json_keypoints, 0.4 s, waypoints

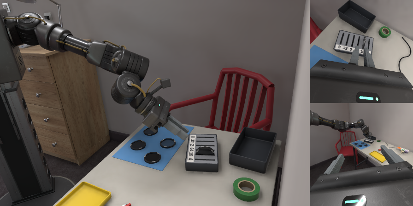R 520 -45 1068, 2 99 -12, 97 1 25, 110. L 653 625 875, 39 63 -68, 85 -53 0, 15. Camera 1215 363 1260, -86 29 -42, 36 93 -10
{"right": {"points": [518.3, -164.0, 1082.1, 457.1, -45.8, 1051.7, 583.1, -43.9, 1083.6]}, "left": {"points": [606.4, 550.0, 955.6, 668.2, 615.8, 874.6, 638.4, 634.4, 874.6]}}

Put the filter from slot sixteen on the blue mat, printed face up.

{"right": {"points": [518.2, -164.2, 1082.1, 457.1, -46.0, 1051.8, 583.1, -44.1, 1083.7]}, "left": {"points": [635.0, 573.4, 915.2, 696.8, 639.1, 834.2, 667.1, 657.7, 834.2]}}
